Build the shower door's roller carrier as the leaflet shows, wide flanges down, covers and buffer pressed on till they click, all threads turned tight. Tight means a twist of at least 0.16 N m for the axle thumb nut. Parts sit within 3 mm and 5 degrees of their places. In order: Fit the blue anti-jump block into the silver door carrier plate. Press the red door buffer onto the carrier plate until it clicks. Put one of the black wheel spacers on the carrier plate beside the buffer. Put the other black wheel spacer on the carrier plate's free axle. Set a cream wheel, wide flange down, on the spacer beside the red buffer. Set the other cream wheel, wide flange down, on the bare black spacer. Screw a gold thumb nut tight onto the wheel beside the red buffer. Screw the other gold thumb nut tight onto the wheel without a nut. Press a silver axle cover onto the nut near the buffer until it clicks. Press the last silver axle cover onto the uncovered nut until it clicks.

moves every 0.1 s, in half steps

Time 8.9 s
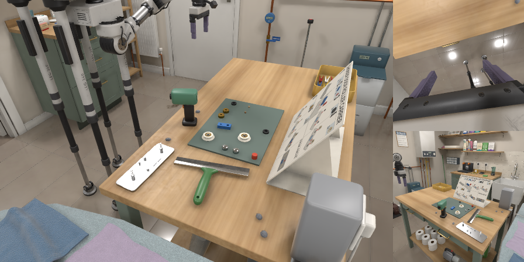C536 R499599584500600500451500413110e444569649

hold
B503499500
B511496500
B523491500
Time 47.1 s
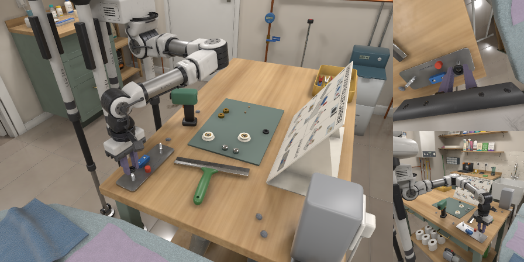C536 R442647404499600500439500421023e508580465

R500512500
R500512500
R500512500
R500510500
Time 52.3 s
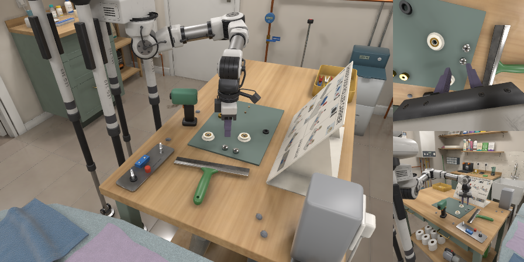C536 R521641443499600500495500400036e532575532

R599514549501476498500e497516549
R599522549501476498500
R598530548500478500500
R595532545500478500500
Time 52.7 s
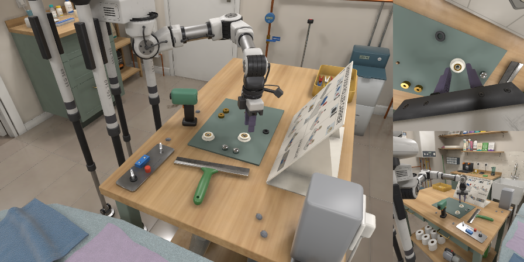C536 R542645453499600500512500401036e531579542

R584530539500480500500
R568526534501484498500
R547518525500488497500
R527508514
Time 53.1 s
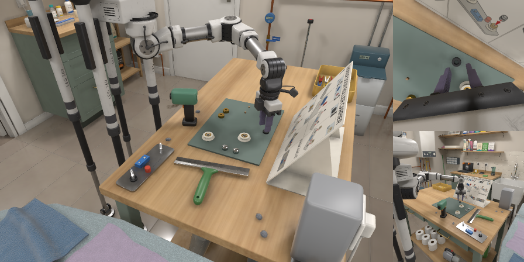C536 R557651461500600500524500403036e530582546

R512504504500498500500
hold
hold
hold
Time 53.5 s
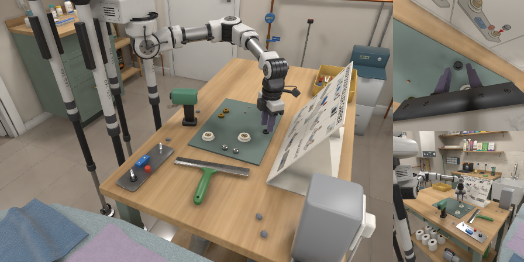C536 R558651461499600500525500403036e530582546

R500504500
R500510500
R499518502
R497522500
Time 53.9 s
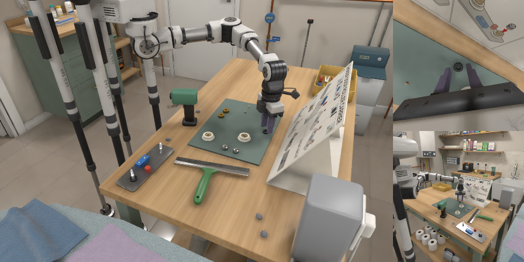C536 R558654461500600500525500403036e530583546

R497520500
R500514500
R502508501
hold
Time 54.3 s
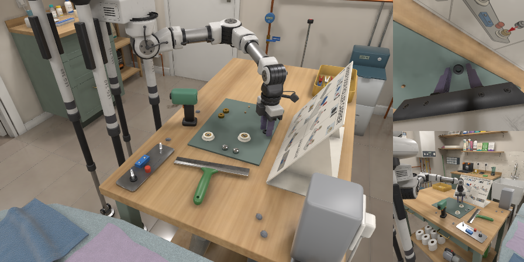C536 R558656461499600500525500403036e530585546

R500500500
R500500500500500500464
hold
hold
hold
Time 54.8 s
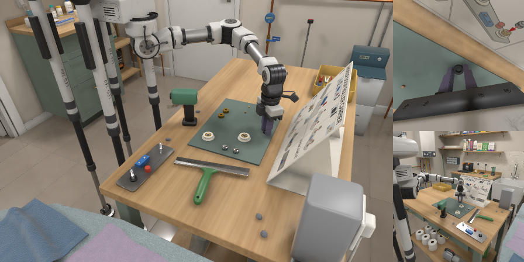C536 R558656461499600500525500403023e530585546

hold
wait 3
R500492500
R500480500
R498462499
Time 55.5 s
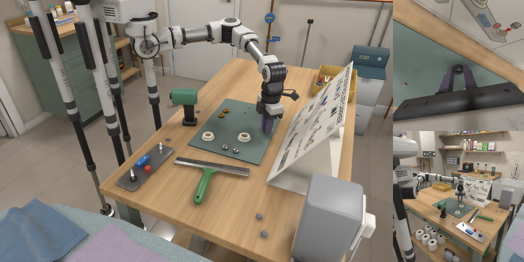C536 R558654461500600500525500403023e530584546

R496448499
R481444495
R463448491
R436464484
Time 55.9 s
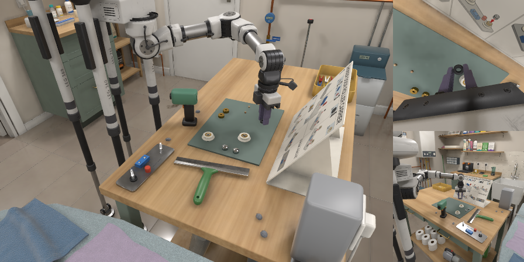C536 R553643460500600500525500403023e530578547

R414480477
R396494473
R389500470
R386500470
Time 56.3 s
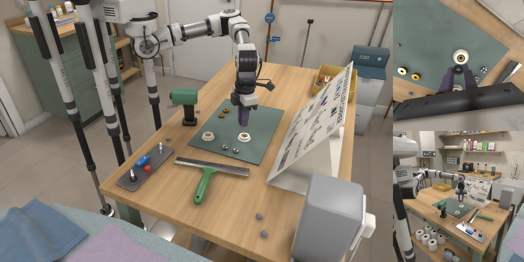C536 R531641454500600500525500403023e530575545

R386500470
R386500470
R386500470
R386500470
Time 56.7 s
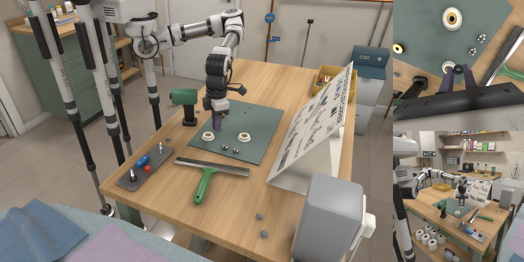C536 R507641448500600500525500403023e531573536

R386500470
R386500470
R386500470e498502416
R386500470
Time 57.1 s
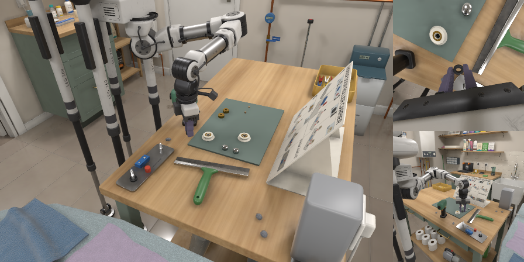C536 R483641442500600500525500403023e531572519

R389502470
R400504474
R418508478
R444512486
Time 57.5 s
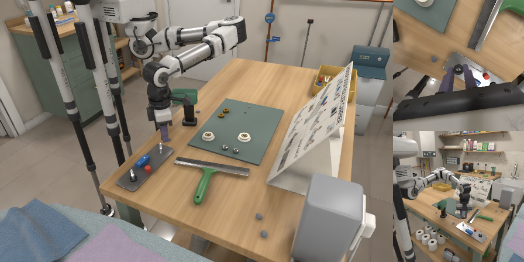C536 R464642436500600500525500403023e527572501

R469514493
R487512497
R497508497
R500504500
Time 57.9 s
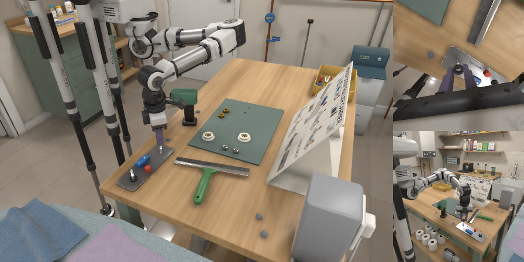C536 R461645436500600500525501403023e526573496

R500502500
hold
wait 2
R500502500
R499504502
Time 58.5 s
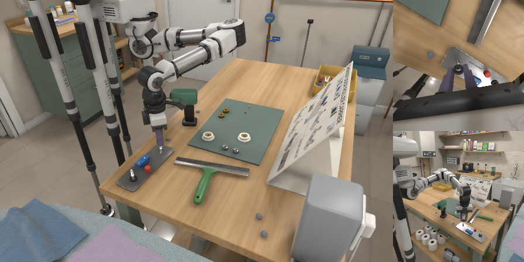C536 R461645436500600500525500403023e526573496

R499506502
R499510502
R500512500
R500512500
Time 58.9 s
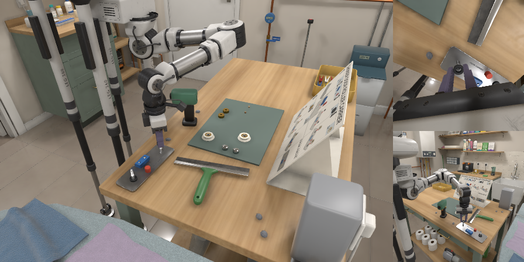C536 R461647436500600500525500403023e526574496

R500510500
R500510500
R500510500
R500512500
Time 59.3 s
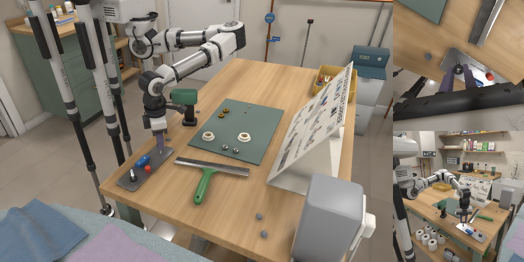C536 R461649436500600500525500403023e526575496

R500512500
R500512500
R500510500
R500510500
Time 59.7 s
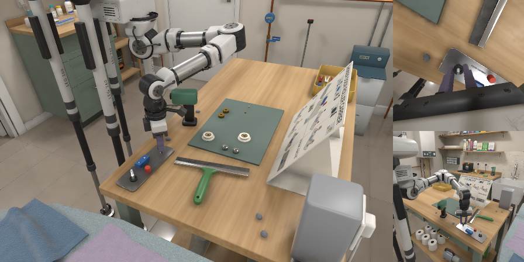C536 R461652436500600500525501403023e526576495

R500510500
R500512500
R500512500
R500512500
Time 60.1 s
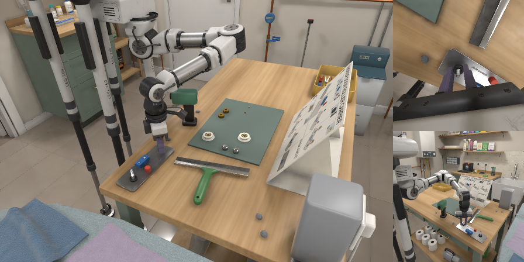C536 R461654436500600500525500403023e527578495

R500510500
R500510500
R500512500
R500512500
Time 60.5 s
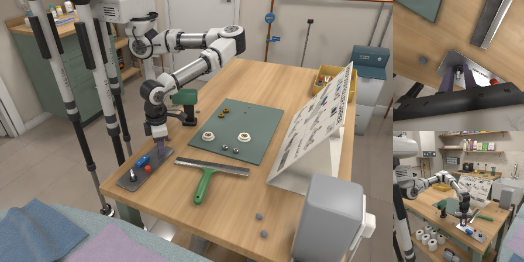C536 R461656436500600500525500403023e526579495

hold
hold
R500502500
R500500500500500500510
R500500500500500500509
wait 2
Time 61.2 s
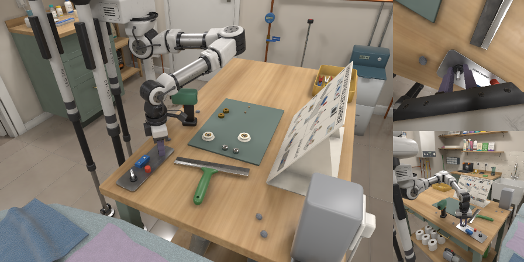C536 R461656436500600500525500403028e526579495

hold
hold
R500498500
R500490500
R500480500
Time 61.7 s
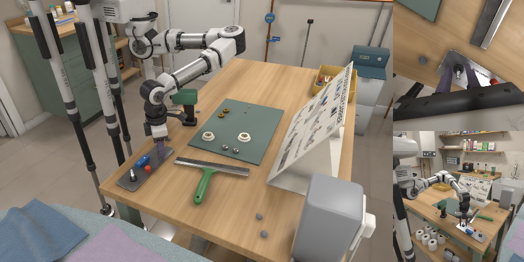C536 R461656436500600500525500403032e526578495

R502462501
R504446501
R519442505
R537448509500500500518
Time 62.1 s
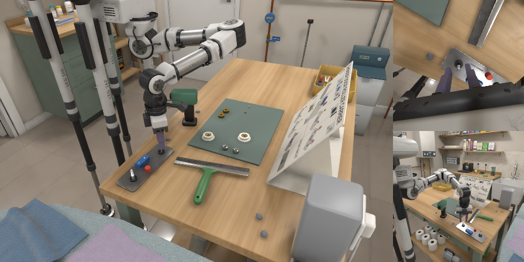C536 R462646436500600500525500403032e527573498

R567466515
R591484521
R606494524
R612498526
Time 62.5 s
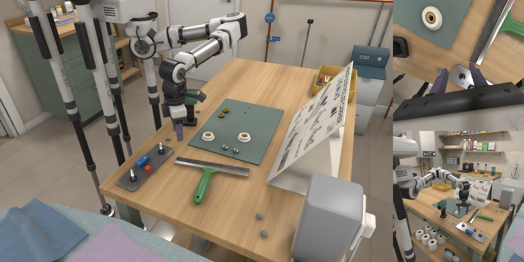C536 R480641440500600500525500403050e530571514

R615500526
R617504527
R615508526
R612516526
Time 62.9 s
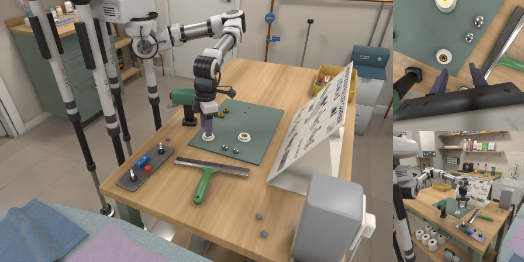C536 R504642446499600500525500403050e531573531

R611524525e498522550
R608532525e499530543
R602534523
R591530521
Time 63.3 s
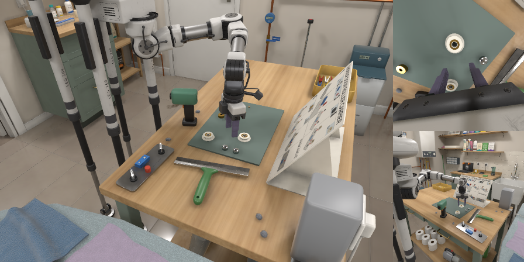C536 R526648451499600500525500403050e531579541

R564522516
R541512510
R519506505
hold
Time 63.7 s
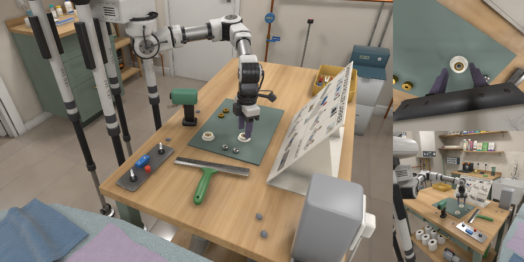C536 R536651454499600500525500403050e531580543

hold
R498500499
hold
hold
R501504498
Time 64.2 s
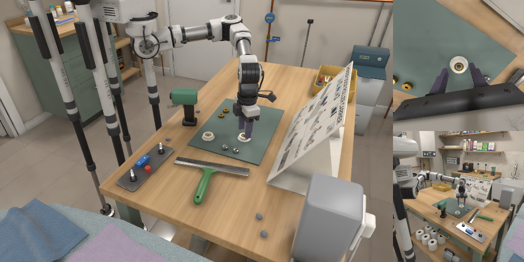C536 R536651454500600500525500403050e531580543

R501508498
R501516498
R500520497
R500518497
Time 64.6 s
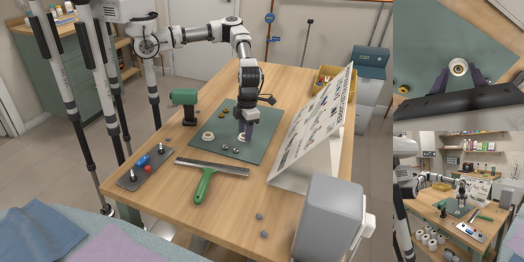C536 R536654453500600500525500403050e531582542

R500512500
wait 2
R500500500
R500500500500500500460
R500500500500500500460
R500500500500500500460
hold
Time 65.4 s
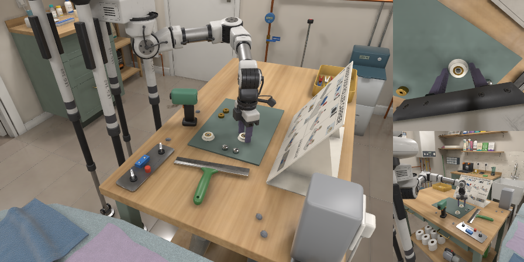C536 R536655453500600500525500403049e531583542

hold
R500500500500500500464
hold
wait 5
R500492500
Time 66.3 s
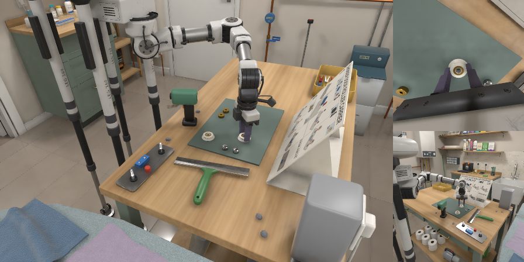C536 R536655453500600500525500403036e531583542

R500482500
R500464500
R497450497
R486444492
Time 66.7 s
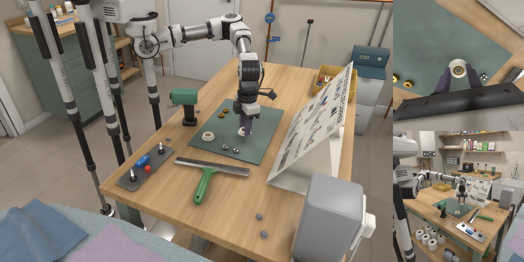C536 R536647453500600500525500403036e531579542

R471448485500498500500
R450462473
R428478462500498500500
R411492454500496500500
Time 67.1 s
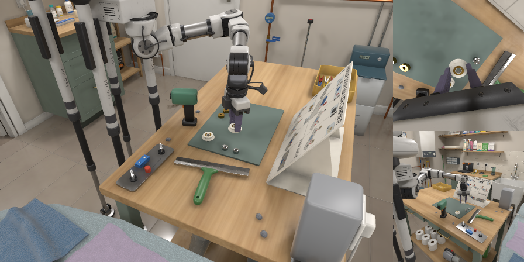C536 R524640447500600500527500404036e531574537

R402498450500496500500
R399500447500496500500
R399500447500496500500
R399500447499496502500
